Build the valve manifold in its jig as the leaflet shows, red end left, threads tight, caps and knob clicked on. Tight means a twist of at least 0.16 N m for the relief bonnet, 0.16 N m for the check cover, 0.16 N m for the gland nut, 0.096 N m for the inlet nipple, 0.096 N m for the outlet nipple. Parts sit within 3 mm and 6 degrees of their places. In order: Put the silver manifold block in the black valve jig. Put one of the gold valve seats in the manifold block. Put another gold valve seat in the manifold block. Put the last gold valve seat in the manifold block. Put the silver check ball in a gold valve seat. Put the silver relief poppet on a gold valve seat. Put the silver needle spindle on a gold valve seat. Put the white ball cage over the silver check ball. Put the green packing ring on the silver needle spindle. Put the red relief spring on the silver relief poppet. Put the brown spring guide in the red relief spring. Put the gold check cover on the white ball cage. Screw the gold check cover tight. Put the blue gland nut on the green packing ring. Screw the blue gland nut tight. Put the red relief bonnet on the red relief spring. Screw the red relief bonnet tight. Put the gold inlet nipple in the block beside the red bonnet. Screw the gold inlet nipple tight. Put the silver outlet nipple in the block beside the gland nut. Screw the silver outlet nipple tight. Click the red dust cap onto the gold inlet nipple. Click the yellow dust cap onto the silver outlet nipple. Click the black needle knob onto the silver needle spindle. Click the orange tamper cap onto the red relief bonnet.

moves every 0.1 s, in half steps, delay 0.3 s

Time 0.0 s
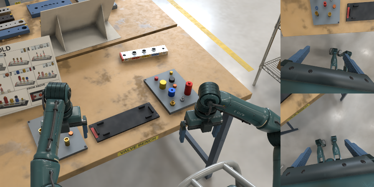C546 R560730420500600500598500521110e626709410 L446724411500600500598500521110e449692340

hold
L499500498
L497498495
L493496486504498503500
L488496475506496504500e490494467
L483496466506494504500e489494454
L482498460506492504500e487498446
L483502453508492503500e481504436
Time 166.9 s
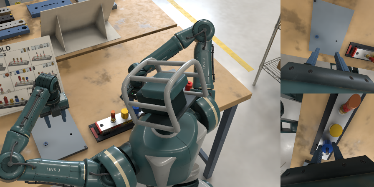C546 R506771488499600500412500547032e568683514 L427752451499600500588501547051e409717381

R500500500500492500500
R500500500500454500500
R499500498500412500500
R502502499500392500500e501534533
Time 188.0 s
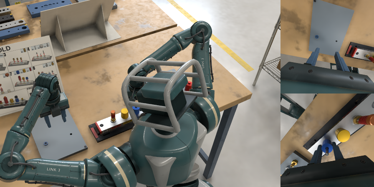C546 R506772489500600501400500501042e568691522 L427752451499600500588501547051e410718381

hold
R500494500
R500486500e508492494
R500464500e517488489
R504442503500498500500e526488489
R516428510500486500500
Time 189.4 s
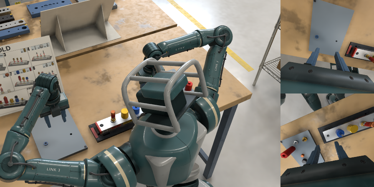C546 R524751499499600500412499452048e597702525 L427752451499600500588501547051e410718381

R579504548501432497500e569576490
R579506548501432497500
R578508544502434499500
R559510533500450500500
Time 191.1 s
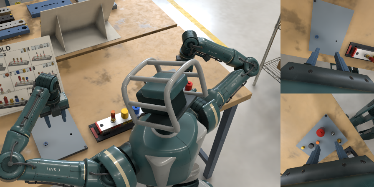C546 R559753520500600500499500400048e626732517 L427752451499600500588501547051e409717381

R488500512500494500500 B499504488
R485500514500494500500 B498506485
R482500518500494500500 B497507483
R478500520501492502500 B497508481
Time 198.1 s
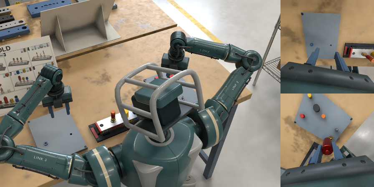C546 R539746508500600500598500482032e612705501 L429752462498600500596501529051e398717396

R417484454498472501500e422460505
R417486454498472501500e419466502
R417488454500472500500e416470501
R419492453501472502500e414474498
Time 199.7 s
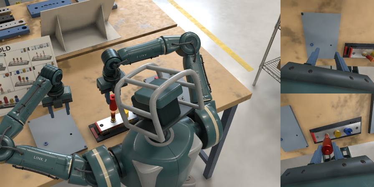C546 R481745475500600500587500548032e552689499 L429752462499600500596501529051e398717396

hold
hold
hold
R500502500
R500506500
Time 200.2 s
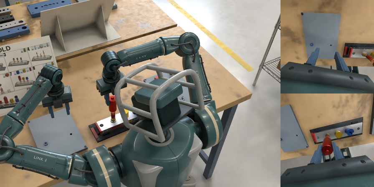C546 R481746475500600500588500548032e552689500 L429752462499600500596501529051e398717396

R501514502
R501524502
R501534502
R500540500
R500542500
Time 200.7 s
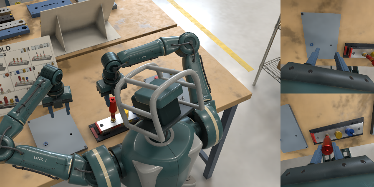C546 R481749475500600500588500548032e552690500 L429752462499600500596501529051e398717396

R502540499e494508505
R502536499e495506503
R500530500e493508504
R500524500e493508504
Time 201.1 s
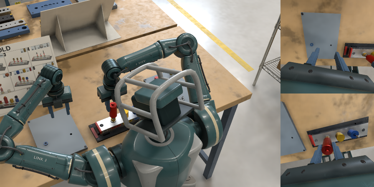C546 R482758475500600500588500548032e550693502 L429752462499600500596501529051e398717396

R499516498e495504503
R500508500e498502501
R500504500
R501502502500500500500
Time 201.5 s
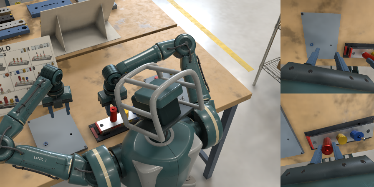C546 R481763475499600500588500548032e549694503 L429752462499600500596501529051e398717396

hold
hold
hold
hold
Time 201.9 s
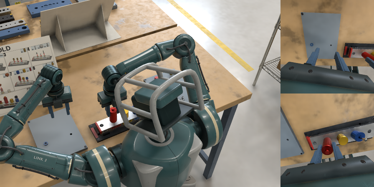C546 R481763475500600500588500548032e549694503 L429752462499600500596501529051e398717396

R502500499500546500500
R502500499500592500500e504468471
R502502499500610500500
R503500501500612500500e501462462
R501500502500612500500
R501500502502612499500e499464453
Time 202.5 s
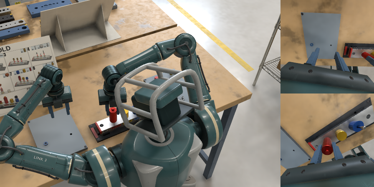C546 R481763475500600500600500497032e550689499 L429752462499600500596501529051e398718396

R501500502502612499500
R501500502500610500500e496466446
R501500502500610500500
R499500503502612499500e492476457
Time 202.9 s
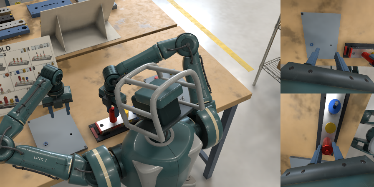C546 R481763475500600500564500424032e550682490 L429752462499600500596501529051e398718396

R499500503500612500500e494490479
R499500503500612500500e496498493
R499500503500612500500e497500499
R500500504500612500500e498502501
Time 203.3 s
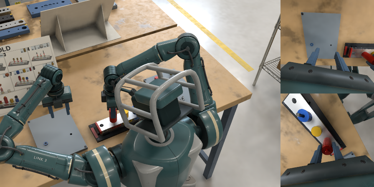C546 R481763475499600500487500401032e549677481 L429752462499600500596501529051e398717396

R500500504500610500500e499502503
R500500504500612500500e499502503
R500500504500612500500e499502503
R500500504500612500500e499502503
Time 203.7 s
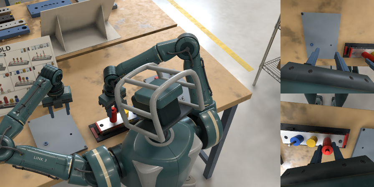C546 R481764475500600500413500451032e549677481 L429752462499600500596501529051e398718396

R502500504500610500500e499498494
R502500504500608500500e499496494
R502500504500598500500e499498498
R502500504500584500500
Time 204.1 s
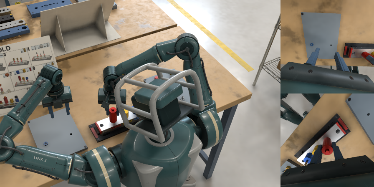C546 R481764474500600500402500522032e548676480 L429752462499600500596501529051e398718396

R502500504500556500500
R502500504500530500515
R502500504500512500510
R502500504
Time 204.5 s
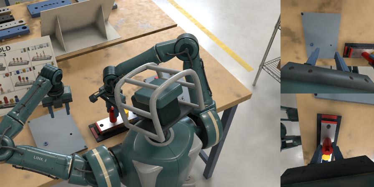C546 R481764475500600500432500574032e548675477 L429752462499600500596501529051e398717396

hold
R500500500500492500500
R500500500500454500500
R499500498500412500500
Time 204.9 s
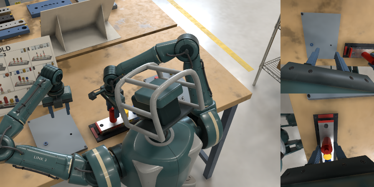C546 R481764475500600500437500577042e548675476 L429752462499600500596501529051e398717396

R499500498500392500500
R500500500500390500500
R500500500500390500500
R500500500500390500500
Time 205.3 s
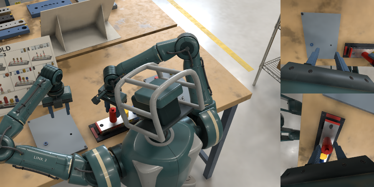C546 R481764475500600500406500533042e549678484 L429752462499600500596501529051e398717396

R500500500500390500500
R500500500500390500500
R500500500500390500500
R499502498500390500500
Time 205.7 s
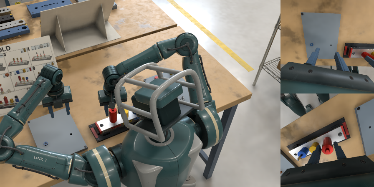C546 R481763475500600500411500453042e550686495 L429752462499600500596501529051e398717396

R499502498500388500500e496534529
R500500500499388498500
R502500499499390498500
R499500498498390501500
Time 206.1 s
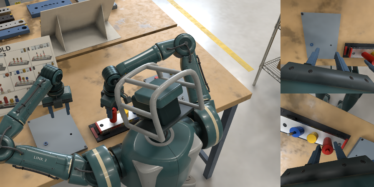C546 R481764475500600500475500403042e549694503 L429752462499600500596501529051e398717396

R499500498498390501500e496532520
R500500500500390500500
R500500500500388500500
R500500500500388500500
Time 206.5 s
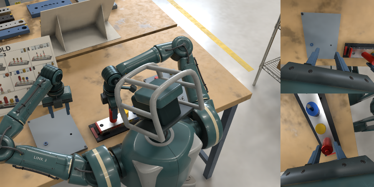C546 R481763475500600500562500422042e548702509 L429752462499600500596501529051e398718396

R500500500500390500500e494528514
R501500497500390500500
R499500498500388500500
R500502500500388500500
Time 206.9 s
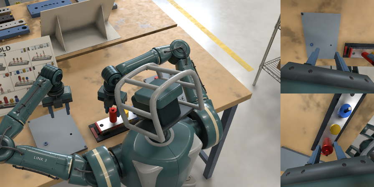C546 R481763475500600500599500483042e546709512 L429752462499600500596501529051e398717396

R500500500499390498500e493526508
R500500500500390500500
R500500500498390501500
R500500500500390500500
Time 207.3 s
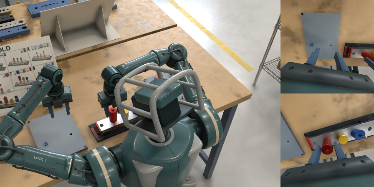C546 R481763475500600500579500561042e544716514 L429752462499600500596501529051e398717396

R500500500500388500500e493520504
R500500500500396500500
R500500500500436500500
R500500500500476500500
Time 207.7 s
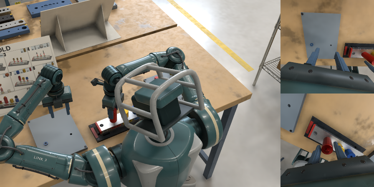C546 R481763475500600500508500600042e543721516 L429752462499600500596501529051e398717396

hold
R500500500500500500460
R500500500500502500460
R500500500500502500461
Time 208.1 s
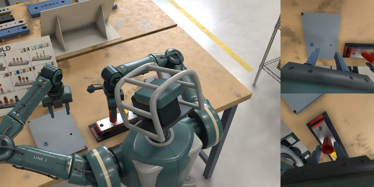C546 R481763475500600500479500598042e542723516 L429752462499600500596501529051e398717396

R501500497500500500500
hold
hold
R499500498500544500500
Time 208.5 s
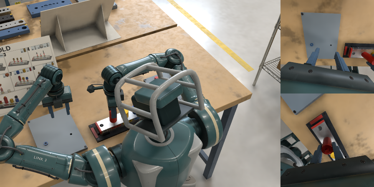C546 R481763475500600500480500598032e542723516 L429752462499600500596501529051e398717396

R499500498500588500500
R500500500500608500500
R500500500500608500500e508472494
R500500500502608499500
R500500500501608497500
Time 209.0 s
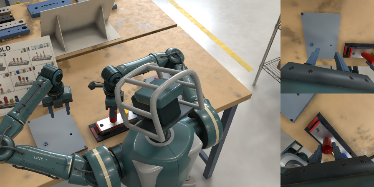C546 R481763475500600500531500595032e543720516 L429752462499600500596501529051e398717396

R500500500499608498500e506470490
R500500500500608500500
R500500500502608499500
R500500500502606499500
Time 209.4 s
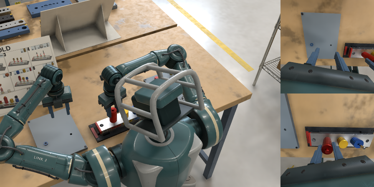C546 R481763475500600500590500543032e545714514 L429752462499600500596501529051e398717396

R501500502502606499500e507468488
R503500501499608498500
R503500501501608497500
R503500501501608497500e505464479
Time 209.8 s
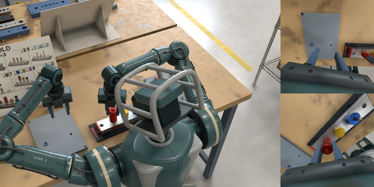C546 R481763475499600500597500475032e547708512 L429752462499600500596501529051e398717396

R503500501499608498500
R503500501499608498500
R503500501499608498500
R503500501499608498500e504462471
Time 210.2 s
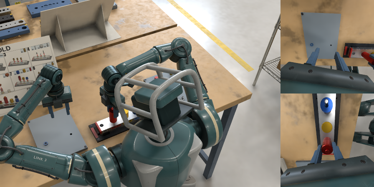C546 R481763475499600500549500413032e548701508 L429752462499600500596501529051e398717396

R503500501499608498500
R503500501499608498500
R503500501499606498500
R503500501499606498500
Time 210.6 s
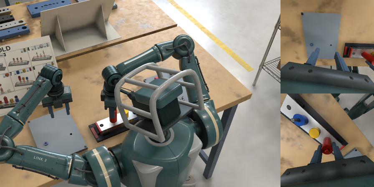C546 R481764475499600500471500404032e549693502 L429752462499600500596501529051e398717396

R503500501499608498500e499462458
R503500501501608497500
R501500502502608499500
R501500502502606499500
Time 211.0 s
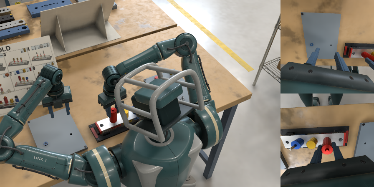C546 R481764475499600500411499454032e550686495 L429752462499600500596501529051e398717396

R501500502502596499500
R501500502502582499500
R501500502500556500500
R501500502500530500514
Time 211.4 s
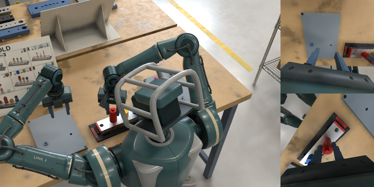C546 R481764475499600500405500530032e549679486 L429752462499600500596501529051e398717396

R501500502502512499510
hold
hold
R500500500499492498500
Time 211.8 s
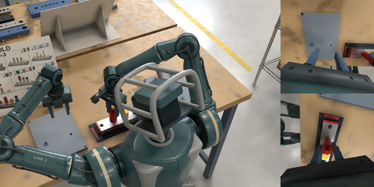C546 R481764475499600500422500562037e549677481 L429752462499600500596501529051e398717396

R500500500499454498500
R500500500498412501500
R500500500498392501500
R499500498500388500500
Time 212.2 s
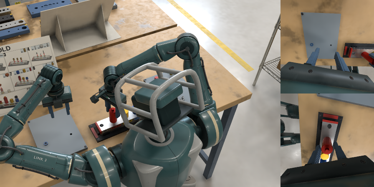C546 R482764475501600500418500558042e549678483 L429752462499600500596501529051e398717396

R499500498500390500500
R500500500500390500500e501532538
R500502500500390500500
R499500498500390500500
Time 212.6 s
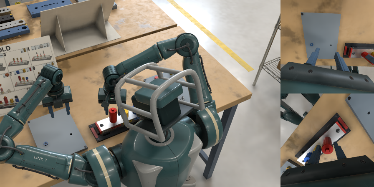C546 R481764475500600500402500482042e550685495 L429752462499600500596501529051e398717396

R500500500498390501500
R500500500498388501500
R502502499500388500500e495532525
R502502499500390500500
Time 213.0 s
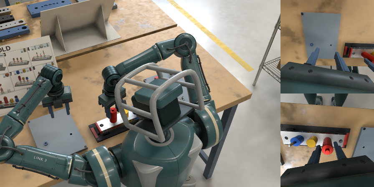C546 R481764475500600500446500416042e549693502 L429752462499600500596501529051e398717396

R500500500500390500500
R500500500500390500500
R500500500500390500500e495532518
R499500498500388500500
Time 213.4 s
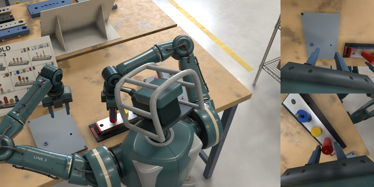C546 R482764475500600500526500403042e548701508 L429752462499600500596501529051e398717396

R499500498500388500500
R500500500500390500500e493530512
R500502500500390500500
R500500500498390501500
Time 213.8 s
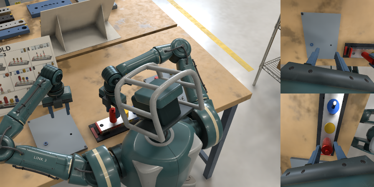C546 R481764475500600500593500464042e546708512 L429752462499600500596501529051e398718396

R500500500500388500500e494528510
R500500500500388500500
R499500498500388500500
R500500500500390500500
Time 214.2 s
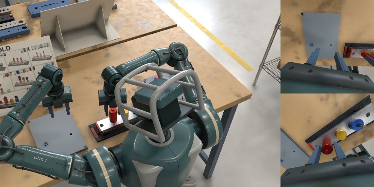C546 R482764475499600500594501534042e545715514 L429752462499600500596501529051e398718396

R500500500500390500500e493518504
R500502500500390500500
R500500500500388500500
R500500500500396500500
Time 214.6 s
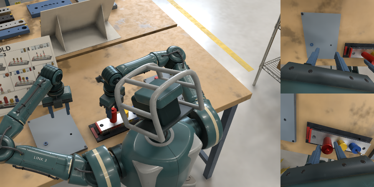C546 R481764475500600500539500592042e543721516 L429752462499600500596501529051e398718396

R500500500500436500500
R500502500500476500500
R499500498
R499500498500500500460
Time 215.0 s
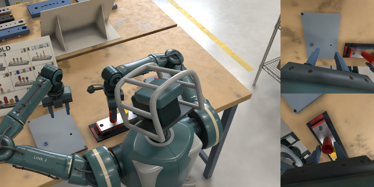C546 R481764475500600500464500593042e542725516 L429752462499600500596501529051e398717396

R500500500500502500460
R500500500500502500460
R502500499
hold
